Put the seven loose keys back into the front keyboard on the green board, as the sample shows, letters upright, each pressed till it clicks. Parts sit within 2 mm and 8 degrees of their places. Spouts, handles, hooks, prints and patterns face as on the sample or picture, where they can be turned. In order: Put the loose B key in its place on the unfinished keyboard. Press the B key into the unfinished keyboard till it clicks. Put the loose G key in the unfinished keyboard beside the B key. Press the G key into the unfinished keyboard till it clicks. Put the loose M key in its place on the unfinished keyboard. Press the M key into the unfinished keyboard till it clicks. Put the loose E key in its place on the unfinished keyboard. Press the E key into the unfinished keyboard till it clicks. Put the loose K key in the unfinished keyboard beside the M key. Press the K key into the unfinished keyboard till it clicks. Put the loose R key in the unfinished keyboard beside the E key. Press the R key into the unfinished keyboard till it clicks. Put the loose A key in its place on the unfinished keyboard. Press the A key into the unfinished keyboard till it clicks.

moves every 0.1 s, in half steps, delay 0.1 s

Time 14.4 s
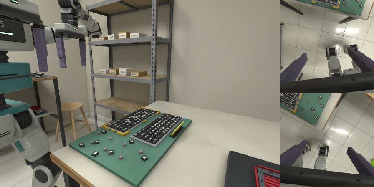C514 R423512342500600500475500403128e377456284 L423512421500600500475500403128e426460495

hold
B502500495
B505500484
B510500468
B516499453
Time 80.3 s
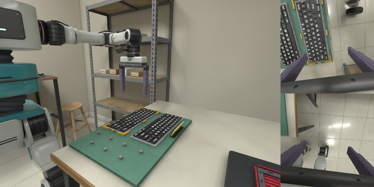C514 R407512300500600500437500422128e341456267 L491545428500600500418500557128e450475491

done
